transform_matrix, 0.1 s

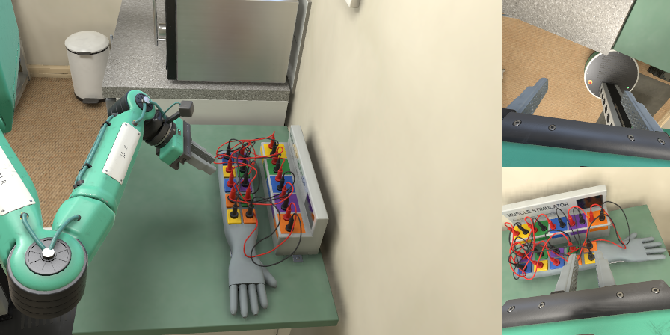R 533 -305 240, 74 -14 -65, -19 -98 0, 25. L 321 328 412, 0 0 -100, 0 -100 0, 110. Camera 332 -1048 931, 28 69 -67, 95 -29 10
right matrix: 0.643 -0.187 0.743 0.533 -0.124 -0.982 -0.140 -0.305 0.756 -0.002 -0.655 0.240; gripper: 0.025
left matrix: 1.000 0.000 -0.002 0.321 0.000 -1.000 -0.001 0.328 -0.002 0.001 -1.000 0.412; gripper: 0.110

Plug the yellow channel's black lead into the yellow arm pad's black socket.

done
